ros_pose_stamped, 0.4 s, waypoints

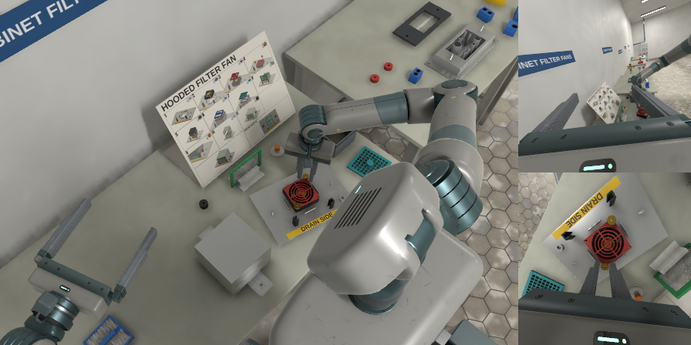R 444 -380 52, 0 -1 -100, 89 45 0, 24. L 478 153 478, 37 -93 -7, -93 -36 -9, 128. Camera 16 247 1273, 37 -37 -85, -72 -70 -1
right_pose: {position: {x: 0.4443, y: -0.3802, z: 0.0525}, orientation: {x: 0.522, y: 0.853, z: -0.002, w: 0.001}}
right_gripper: {position: 0.0241}
left_pose: {position: {x: 0.4782, y: 0.1532, z: 0.4784}, orientation: {x: 0.585, y: -0.439, z: 0.581, w: 0.356}}
left_gripper: {position: 0.1280}

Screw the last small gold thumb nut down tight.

right_pose: {position: {x: 0.4443, y: -0.3803, z: 0.0525}, orientation: {x: 0.604, y: 0.797, z: -0.003, w: 0.000}}
right_gripper: {position: 0.0131}
left_pose: {position: {x: 0.4783, y: 0.1534, z: 0.4784}, orientation: {x: 0.586, y: -0.439, z: 0.582, w: 0.355}}
